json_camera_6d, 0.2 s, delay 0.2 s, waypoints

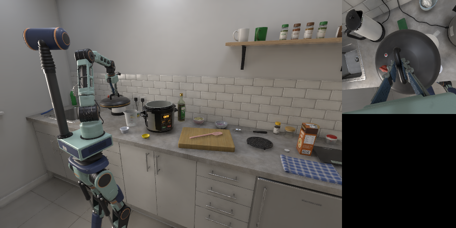R -527 -196 1611, -3 79 61, 91 28 -31, 18. Base. Camera 653, -2 -95 -33
{"arm": {"position": [-0.527, -0.196, 1.611], "rotation": [0.415, -0.548, 0.726, 0.909, 0.280, -0.308], "gripper": 0.018}, "base": [0.000, 0.000, 0.000]}

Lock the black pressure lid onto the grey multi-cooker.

{"arm": {"position": [-0.447, -0.222, 1.560], "rotation": [0.391, -0.551, 0.737, 0.919, 0.269, -0.287], "gripper": 0.000}, "base": [0.000, 0.000, 0.000]}
